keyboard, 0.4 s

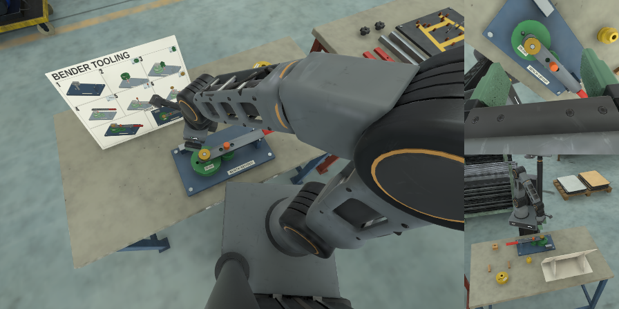R -100 492 293, -23 95 20, 13 -18 98, 94. Base. Head 3 66. Camera 1591, 0 91 41, 100 0 0

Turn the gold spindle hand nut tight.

esc
